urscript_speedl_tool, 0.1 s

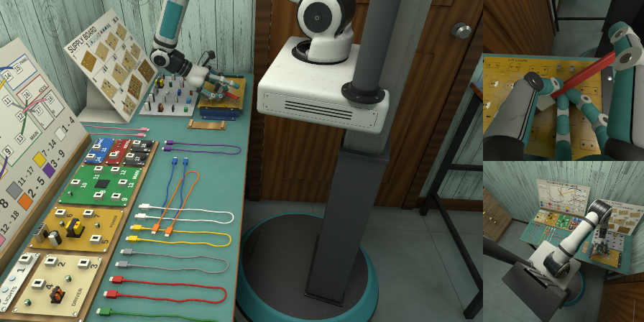R -60 621 1178, 79 60 9, -46 69 -55, 9, tips 0 -14 145, 89 -29 145, 7 9 145, -7 9 145, -89 -29 145. Base. Camera 1461, 1 62 78, 100 -1 0

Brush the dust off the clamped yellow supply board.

speedl(in_tool([0.014, 0.017, -0.002, 0.00, 0.00, 0.00]), a=5)
rq_move(228)
set_thumb([0.000, 0.000, 0.000])
set_index([0.000, 0.000, 0.000])
set_middle([0.000, 0.000, 0.000])
set_ring([0.000, 0.000, 0.000])
set_little([0.000, 0.000, 0.000])
set_base([0.000, 0.000, 0.00])
